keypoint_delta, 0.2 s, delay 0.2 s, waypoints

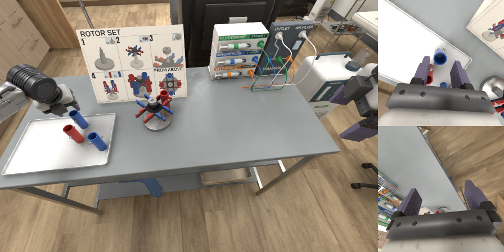R 355 296 232, -1 100 1, -24 1 -97, 94. L -437 457 394, -17 93 31, 87 0 49, 47. Base. Camera 587, 0 82 57, 100 0 0

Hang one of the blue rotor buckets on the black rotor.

R500500500 L500502498500500500500500500 B500500500
